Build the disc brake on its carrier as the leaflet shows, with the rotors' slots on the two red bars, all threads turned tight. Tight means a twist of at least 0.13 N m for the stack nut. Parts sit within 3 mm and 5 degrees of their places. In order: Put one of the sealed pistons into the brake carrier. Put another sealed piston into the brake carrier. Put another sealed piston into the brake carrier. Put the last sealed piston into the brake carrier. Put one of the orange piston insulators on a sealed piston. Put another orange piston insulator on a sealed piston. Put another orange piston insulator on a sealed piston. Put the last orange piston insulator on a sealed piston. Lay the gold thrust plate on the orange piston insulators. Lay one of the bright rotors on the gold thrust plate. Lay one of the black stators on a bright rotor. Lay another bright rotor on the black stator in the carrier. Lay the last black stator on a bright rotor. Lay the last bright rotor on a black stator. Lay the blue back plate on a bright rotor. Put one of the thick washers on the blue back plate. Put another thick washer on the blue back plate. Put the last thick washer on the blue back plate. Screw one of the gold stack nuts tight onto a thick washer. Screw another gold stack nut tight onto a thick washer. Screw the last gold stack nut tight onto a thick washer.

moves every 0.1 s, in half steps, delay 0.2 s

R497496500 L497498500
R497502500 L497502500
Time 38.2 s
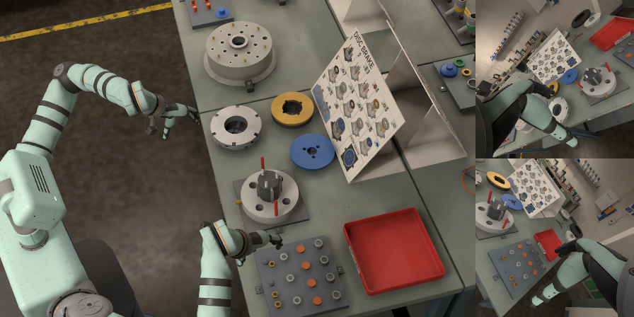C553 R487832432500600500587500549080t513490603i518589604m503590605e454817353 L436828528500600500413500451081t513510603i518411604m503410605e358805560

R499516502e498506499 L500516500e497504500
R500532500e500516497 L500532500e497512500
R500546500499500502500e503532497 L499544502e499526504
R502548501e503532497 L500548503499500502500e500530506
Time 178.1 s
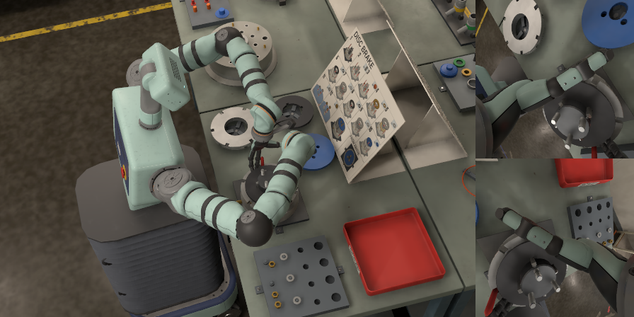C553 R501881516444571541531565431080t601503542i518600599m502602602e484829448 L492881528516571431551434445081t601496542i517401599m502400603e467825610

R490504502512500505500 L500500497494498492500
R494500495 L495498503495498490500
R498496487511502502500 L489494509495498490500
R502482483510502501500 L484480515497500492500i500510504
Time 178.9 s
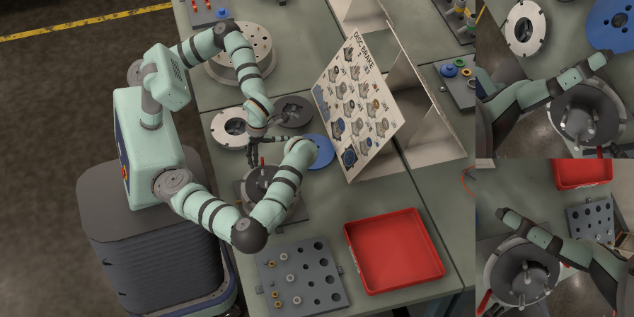C553 R503878511445570546532568434070t601503542i518585606m503587607e480829443 L489877532520570431548432445070t601496542i517414605m503414607e465821615

R481442540500506500500 L484444552500506500500
R469458563500508500500 L477460573500510500500
R459476581500512500500 L470476593502514501500
R454488593502514501500e535484551 L466488609502514501500
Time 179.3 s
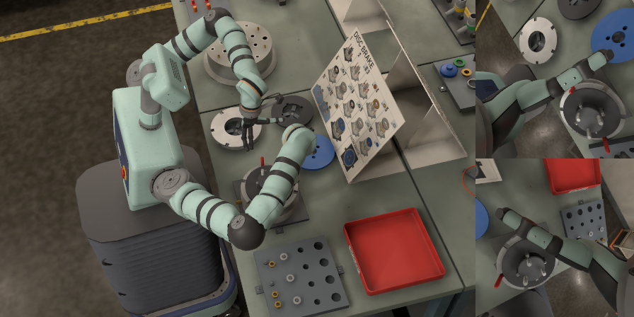C553 R502865514447570548530569434068t601503542i518583606m503584608e480825445 L486864540520569431546431444067t601496542i517417606m503417607e459815623

R450494597502514501500e537484561 L464496614500516500500
R449500599500516500500e539488568 L463500613502516501500
R450506597500516500500 L464506612502516501500
R452518591502516501500 L466518606502516501500
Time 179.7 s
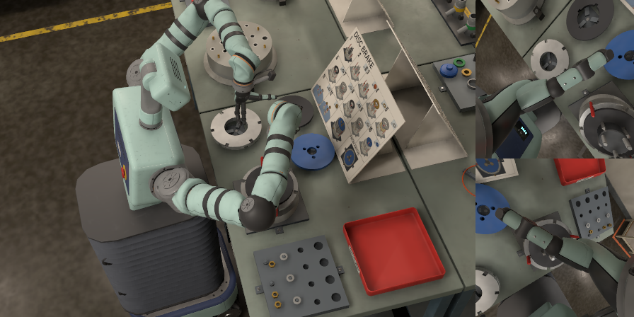C553 R493862534451570553524569432067t601503542i518583606m503584608e487822456 L479861562513569429539430440067t601496542i517417606m503417607e449815644

R454532587502514501500 L469534600502514501500e435522565
R458548582503512500500 L472550593502514501500
R460562576503512500500 L474562588502512501500
R464572569503512500500 L476570580503512503500
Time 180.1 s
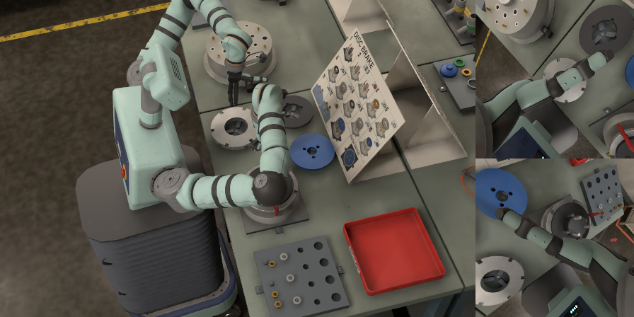C553 R483866555458570557516568429067t601503542i518583606m503584608e496821473 L472866586505569427532430436067t601496542i517417606m503417607e434819661

R469574560503512500500 L476572570502510501500
R473564546502508501500 L481564552503508500500
R480552533502506501500 L486552538503506500500
R487538518 L492534522
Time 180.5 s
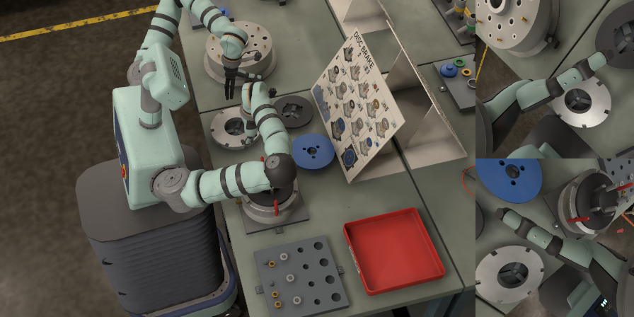C553 R476881571463570561510569428067t601503542i518583606m503584608e502827490 L467881604498569427527430434067t601496542i517417606m503417607e422827672

R493524505501502498500 L496520507
R496510499 L497508500
hold
hold
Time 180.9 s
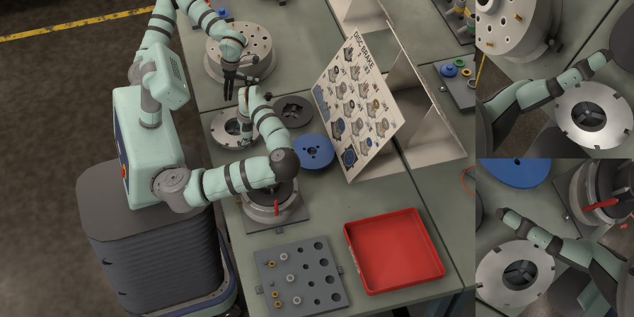C553 R473890576464569563507569428067t601503542i518583606m503584608e504832496 L465890610496569428525431432067t601496542i517417606m503417607e419831674

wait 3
R500498497 L500498497
R501498498
L500498497
hold
